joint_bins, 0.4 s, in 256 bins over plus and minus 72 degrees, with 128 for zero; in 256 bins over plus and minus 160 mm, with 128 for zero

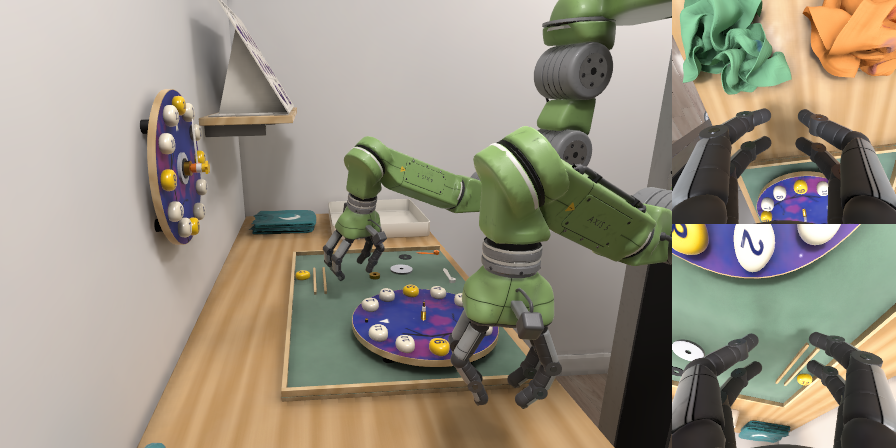R joints -14 5 47 62 110 140 107, 561 -147 82, 12 -24 -96, 89 46 0, 56, tips 19 -36 146, 18 36 147, -18 35 146, -18 -35 146. L joints 22 -26 85 58 112 157 -100, 432 339 123, 0 0 -100, 98 -18 0, 29, tips 19 23 147, 18 -23 146, -18 -23 146, -18 22 146. Torso joints 696. Base. Camera 643 784 463, -5 -96 -29, -100 6 -2

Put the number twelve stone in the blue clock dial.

145 131 117 134 167 84 80 112 128 128 128 128 128 128 128 128 128 128 128 128 128 128 128 128 128 128 128 59 128 128 128 128 128 128 128 128 128 128 128 128 128 128 128 128
